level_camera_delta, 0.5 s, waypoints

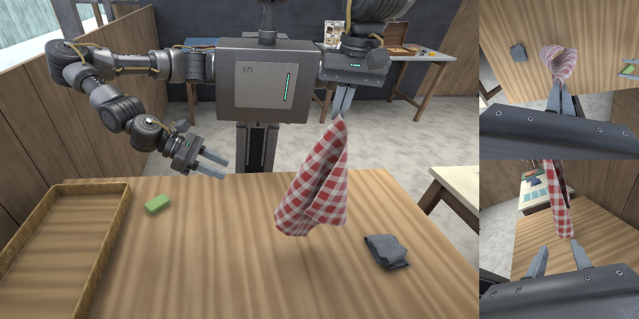R -35 403 484, 90 42 -11, -12 0 -99, 44. L 215 226 459, 0 100 0, -96 0 29, 2. Base. Camera 683, 2 61 79, 100 -3 0

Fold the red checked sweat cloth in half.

L500500500500500500499 B500500500
